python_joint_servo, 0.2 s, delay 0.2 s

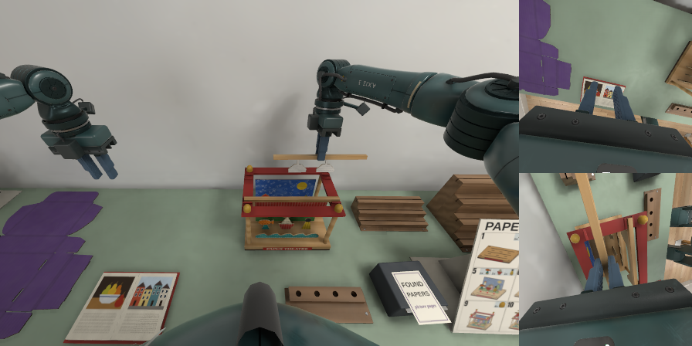R joints 100 17 -107 48 -68 96 -61, 577 -174 288, -21 0 -98, -98 0 21, 11. L joints 107 63 -104 90 97 -90 26, 479 385 302, 0 0 -100, 1 -100 0, 29. Torso joints 470. Base. Head 0 41. Camera 113 0 626, 75 0 -66, 0 -100 0
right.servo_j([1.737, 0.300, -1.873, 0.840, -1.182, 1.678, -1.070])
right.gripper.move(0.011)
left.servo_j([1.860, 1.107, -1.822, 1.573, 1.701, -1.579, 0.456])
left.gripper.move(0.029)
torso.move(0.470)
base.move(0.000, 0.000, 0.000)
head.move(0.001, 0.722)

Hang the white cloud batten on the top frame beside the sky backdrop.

right.servo_j([1.736, 0.300, -1.873, 0.838, -1.182, 1.678, -1.071])
right.gripper.move(0.000)
left.servo_j([1.860, 1.106, -1.822, 1.573, 1.701, -1.579, 0.457])
base.move(0.000, 0.009, 0.000)
